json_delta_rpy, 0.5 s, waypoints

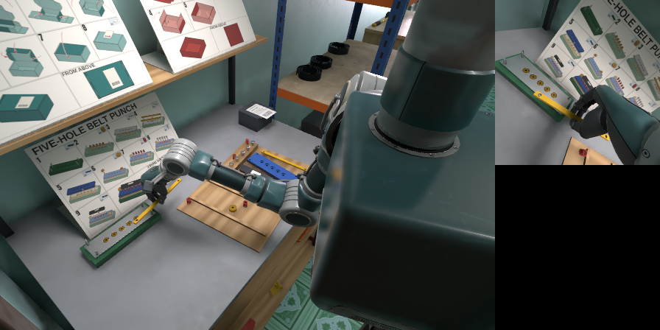R 548 -221 85, -1 1 -100, 98 -22 -1, 6, tips 15 36 124, 23 57 125, 6 57 125, -10 42 56, -22 42 51. Base. Camera 141 264 736, 20 -73 -66, -96 -29 3

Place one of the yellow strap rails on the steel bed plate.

{"arm": {"position": {"x": 83.4, "y": 75.6, "z": 0.8}, "rotation": {"roll": -0.4, "pitch": -0.4, "yaw": -4.6}, "grip": 0.00, "thumb": {"thumb_x": 2.1, "thumb_y": 15.9, "thumb_z": -6.2}, "index": {"index_x": -1.5, "index_y": -8.4, "index_z": -3.1}, "middle": {"middle_x": 0.0, "middle_y": -7.2, "middle_z": -3.5}, "ring": {"ring_x": -0.2, "ring_y": 0.2, "ring_z": -0.1}, "little": {"little_x": 0.5, "little_y": -0.4, "little_z": 0.3}}, "base": {"forward": -0.4, "left": -0.5, "turn_left": 0.0}}
